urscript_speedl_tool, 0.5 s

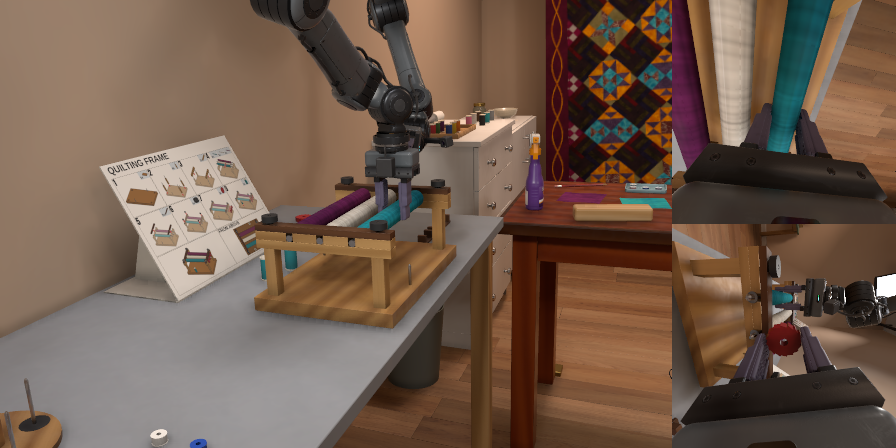R 133 262 1461, -25 20 -95, 11 -97 -24, 46. L 94 319 1248, 0 100 0, 91 0 -42, 35. Base. Camera 1262, -2 26 97, 100 6 0

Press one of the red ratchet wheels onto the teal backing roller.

speedl(in_tool([0.117, -0.088, 0.028, -0.35, -0.34, 0.34]), a=5) # right
rq_move(158) # right
speedl(in_tool([0.000, 0.000, 0.000, 0.00, 0.00, 0.00]), a=5) # left
rq_move(254) # left
set_base([0.000, 0.000, 0.000])
